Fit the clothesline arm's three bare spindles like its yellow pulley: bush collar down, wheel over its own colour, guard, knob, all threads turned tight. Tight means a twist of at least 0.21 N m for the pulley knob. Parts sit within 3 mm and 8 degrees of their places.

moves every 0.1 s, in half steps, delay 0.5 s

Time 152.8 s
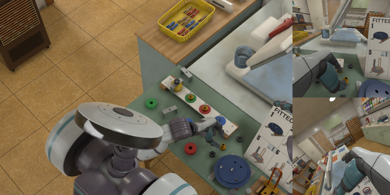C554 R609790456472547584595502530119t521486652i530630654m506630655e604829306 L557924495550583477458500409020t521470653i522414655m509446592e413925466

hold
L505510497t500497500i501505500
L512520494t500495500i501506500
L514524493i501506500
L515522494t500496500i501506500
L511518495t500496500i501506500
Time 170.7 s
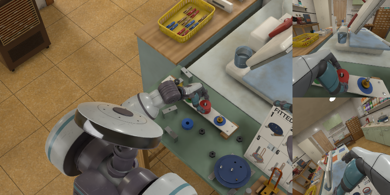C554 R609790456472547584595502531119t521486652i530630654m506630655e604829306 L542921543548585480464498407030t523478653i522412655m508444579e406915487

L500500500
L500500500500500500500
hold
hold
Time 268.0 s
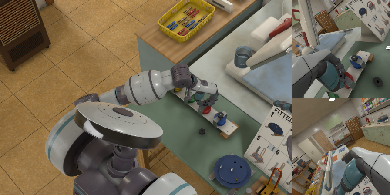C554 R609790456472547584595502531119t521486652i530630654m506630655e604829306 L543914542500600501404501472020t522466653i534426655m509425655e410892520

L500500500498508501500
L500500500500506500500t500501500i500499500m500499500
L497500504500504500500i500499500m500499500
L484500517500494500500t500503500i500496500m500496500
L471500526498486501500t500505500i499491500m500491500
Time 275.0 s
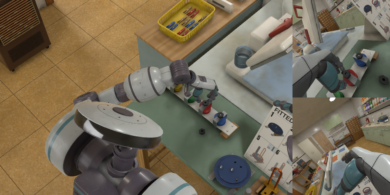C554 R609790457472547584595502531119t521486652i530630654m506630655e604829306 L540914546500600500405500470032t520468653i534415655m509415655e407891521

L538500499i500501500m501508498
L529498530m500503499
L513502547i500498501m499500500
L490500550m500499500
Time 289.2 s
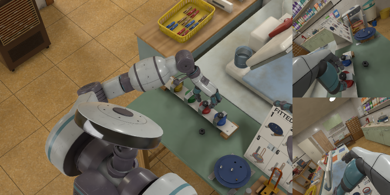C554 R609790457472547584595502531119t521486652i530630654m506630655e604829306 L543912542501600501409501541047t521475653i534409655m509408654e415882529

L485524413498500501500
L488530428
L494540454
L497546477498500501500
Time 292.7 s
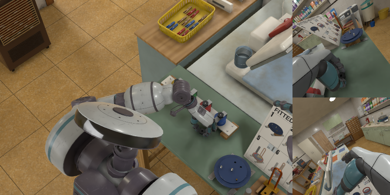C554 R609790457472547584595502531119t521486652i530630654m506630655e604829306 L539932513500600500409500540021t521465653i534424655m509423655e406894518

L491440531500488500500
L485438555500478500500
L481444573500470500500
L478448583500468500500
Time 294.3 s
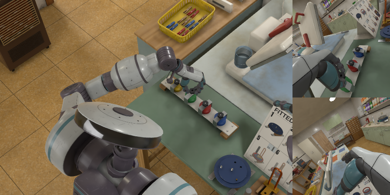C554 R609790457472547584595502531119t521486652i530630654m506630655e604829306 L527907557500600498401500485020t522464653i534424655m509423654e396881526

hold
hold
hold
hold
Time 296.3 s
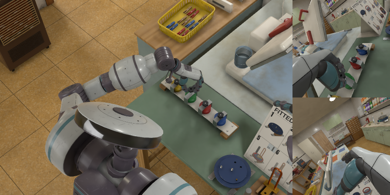C554 R609790456472547584595502531119t521486652i530630654m506630655e604829306 L526910559502600499402502482020t522464653i534424655m509423654e394882525

L500512500
L500510500
L500508500
Lt501486497i498509497
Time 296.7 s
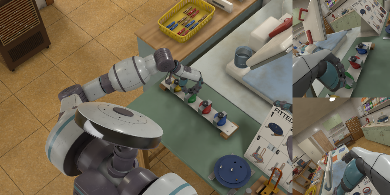C554 R609790457472547584595502531119t521486652i530630654m506630655e604829306 L526912559502600498402502482020t522464653i534424655m509423654e394883524

L500500500t501484496i498510497m499507497
hold
hold
hold
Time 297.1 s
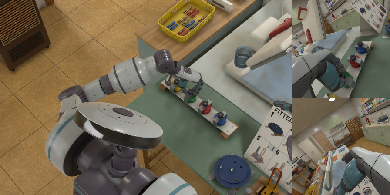C554 R609790456472547584595502531119t521486652i530630654m506630655e604829306 L526914559503600499402502482020t522464653i534424655m509423654e394883524

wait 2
L500500500500504500500t501486496i498509497m500506498
L500500500500506500500t501494499i499504499m500503499
L500500500500508500500t500501500i500499500m500499500
L500498500500508500500
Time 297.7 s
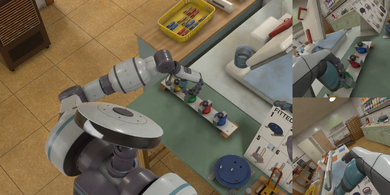C554 R609790456472547584595502531119t521486652i530630654m506630655e604829306 L526914559502600498402502482020t521464653i534424655m508424654e394883524

L500498500500506500500m500499500
L497500504501504502500t500501500i500499500m500499500
L487502518502492504500t500502500i500498500m500498500
L476502528505480504500t500506500i500494500m500494500
L475504504504480503500t500504500i499494499
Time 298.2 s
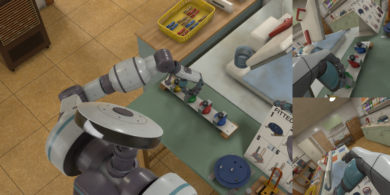C554 R609790457472547584595502531119t521486652i530630654m506630655e604829306 L526914559502600498401502487023t521466653i534423655m508423655e394883524

L483502471501488502500t500501500i498499498
L502502452500492500500i498504497
L521500453500494500500i498508497
L535502468498496501500t500499500i499507498
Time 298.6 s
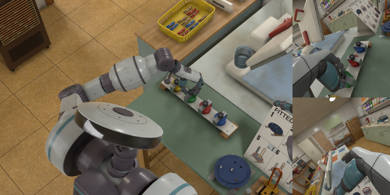C554 R610790456472547584595502530119t521486652i530630654m506630655e604829306 L525914561501600499401501485028t521467653i535416656m508421655e393882525

L540500495501496502500i500503501m502508498
L530498527500494500500i501501502
L515502546500494500500m500500499
L489502553500494500500m499499500
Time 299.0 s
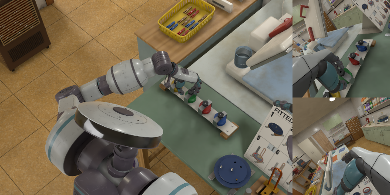C554 R609790457472547584595502531119t521486652i530630654m506630655e604829306 L524914556501600501403501475039t521470653i534412654m508409656e392884522

L471502549502494499500t493494499
L462504526502494499500t492489499
L461504495500494500500t497493499
L472498467500494500500t500499500
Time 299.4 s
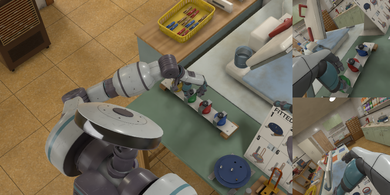C554 R610790456472547584595502530119t521486652i530630654m506630655e604829306 L530914557500600500404500472035t525472654i533416655m510417654e399886523

L489498452500494500500t501501500
L513500446500494500500
L529502456500494500500t501501500i499511498
L539502475498496501500i499508498m501506499
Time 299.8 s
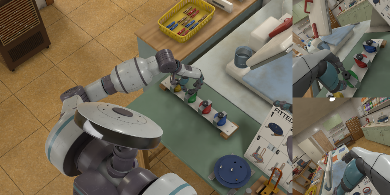C554 R609790457472547584595502531119t521486652i530630654m506630655e604829306 L524914564500600500406500467033t520469653i534416655m509416654e393884523

L539500502498496501500i500501499m501507498
L525498532500494500500i500498500m501503499
L507502548500494500500m501500500
L483502549500494500500m500499501
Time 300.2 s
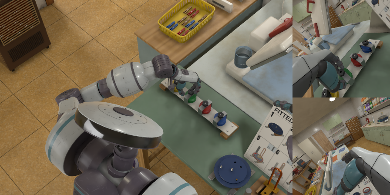C554 R609790457472547584595502531119t521486652i530630654m506630655e604829306 L525914555500600501408501461036t521469653i534415655m508410656e393887520

L464502543502494499500t492494499
L459504521502494499500t491489498
L462504492500494500500t496493499
L477500464500494500500t500499500
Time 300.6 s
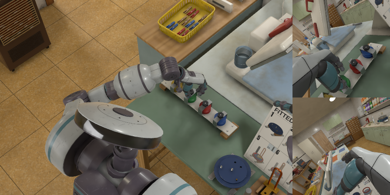C554 R609790456472547584595502530119t521486652i530630654m506630655e604829306 L531914557500600500409500458035t526472654i534416654m509416654e400888522

L497498450500494500500t502501500
L521500449500496500500i500506499
L535500459501496502500t501501500i500511498
L542502481498496501500i499508499m501506498
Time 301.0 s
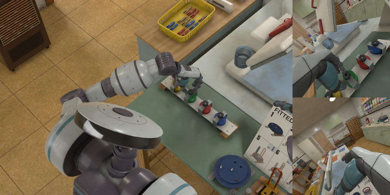C554 R609790457472547584595502531119t521486652i530630654m506630655e604829306 L524914563500600500411500454033t520468653i534415654m509415655e393886521

L539500509498494501500i500501500m500507497
L521498536500494500500m500503499
L500500547500494500500m499500500
L476502546500494500500m500499501
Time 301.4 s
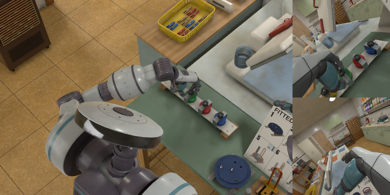C554 R609790457472547584595502531119t521486652i530630654m506630655e604829306 L525914555501600501413501450037t521468653i534413655m509409656e395890519

L461502542502494499500i500499500
L472502528t492489498
L489502510t497492499
Lt500498500
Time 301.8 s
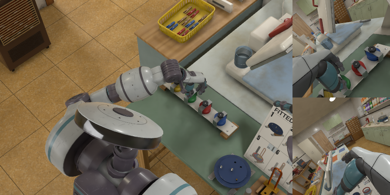C554 R610790456472547584595502530119t521486652i530630654m506630655e604829306 L531914559500600500416500446038t527474654i534416654m509416654e401890520

Lt501501501
hold
Lt501501500
hold
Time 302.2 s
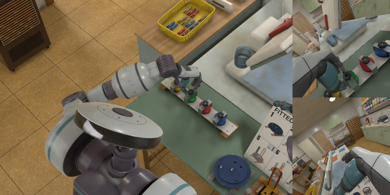C554 R609790457472547584595502531119t521486652i530630654m506630655e604829306 L525914565500600500418500443032t520468653i534415654m509415655e397889520

L498502501
hold
hold
hold
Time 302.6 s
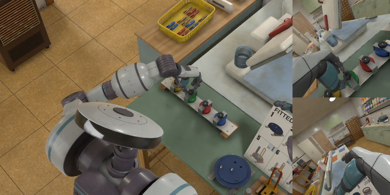C554 R609790456472547584595502531119t521486652i530630654m506630655e604829306 L525914564500600500417500444033t521469653i534415654m509415655e397889520

hold
L486500489500498500500
L472500476
L480500461500498500500
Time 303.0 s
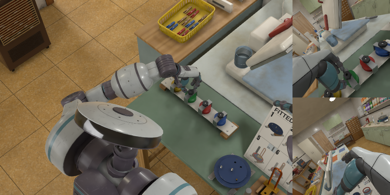C554 R609790456472547584595502531119t521486652i530630654m506630655e604829306 L525914564500600500417500444033t521468653i534415654m509415655e396889520

L500500453
L526502451i500507499
L540502464499500503500i499513499
L545502482i499511499
L537500510i500502500m501508498
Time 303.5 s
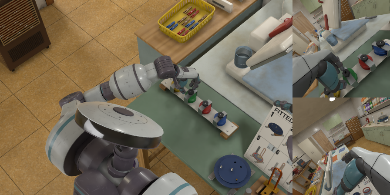C554 R609790457472547584595502531119t521486652i530630654m506630655e604829306 L521914561500600501418501443035t521468653i534412655m509415655e392889518

L518498536500500500500i500498500
L496500549m500501499
L474502545500498500500m500499500
L458502537t494495499
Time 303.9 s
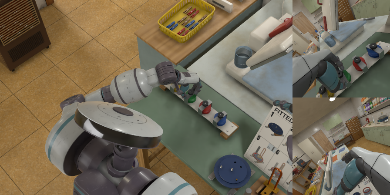C554 R610790457472547584595502530119t521486652i530630654m506630655e604829306 L528915554500600501419500442033t521468653i533417654m509413655e399892517

L456502516t492490498e451484501
L464502487t497494499
L483500462t500499500
L504498451500498500500
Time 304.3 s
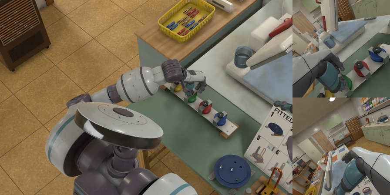C554 R609790456472547584595502530119t521486652i530630654m506630655e604829306 L528914561499600500419499441040t527477654i534416654m509416654e400891519

L526500451i500506499
L540502464i500512498
L545502483i499511498m500506499
L537502510i500502500m500507499
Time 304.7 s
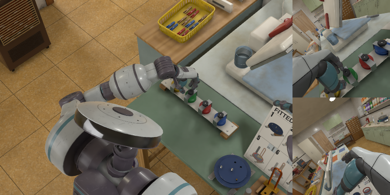C554 R609790457472547584595502531119t521486652i530630654m506630655e604829306 L521914562500600501419500441033t520467653i533413655m509416654e392889518

L516498536
L495500547499498498500i500497501m500501500
L474500545m500499500
L457502538
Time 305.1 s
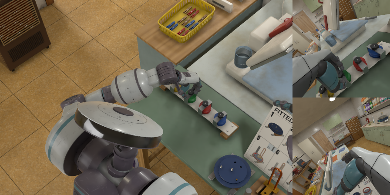C554 R609790457472547584595502530119t521486652i530630654m506630655e604829306 L527915554500600501420500440034t521468653i534416654m509411655e399892517

L455502514t492490499
L463502485500500500500t497494499
L484500461t500499500
L506498450
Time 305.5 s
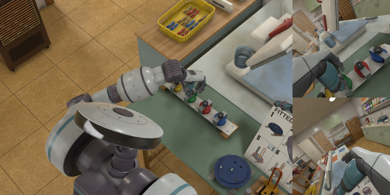C554 R610790456472547584595502530119t521486652i530630654m506630655e604829306 L528914561500600500420500439041t527477654i534416655m509416655e400891519

L529502451i500506499
L541502466501500502500t501501500i500512498
L544502484498500501500i499510498m501506499
L535500511i500502499m500507498
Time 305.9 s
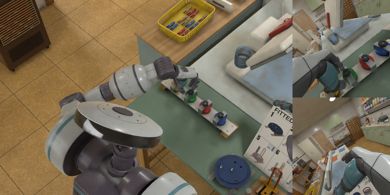C554 R609790457472547584595502531119t521486652i530630654m506630655e604829306 L521914562500600500421500439033t520467653i534413655m509415655e392890518

L516500536500500500500i500499500
L496500549m500500499
L473502543500498500500m500499501
L456500536t493494499
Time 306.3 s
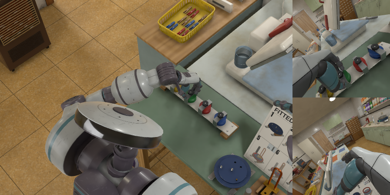C554 R609790457472547584595502530119t521486652i530630654m506630655e604829306 L527915554500600501421500438035t521468653i534416654m509411656e400893517

L455502514t492490499
L465502484t497494499e457492495
L484500461500498500500t500499500
L506498450t501501500
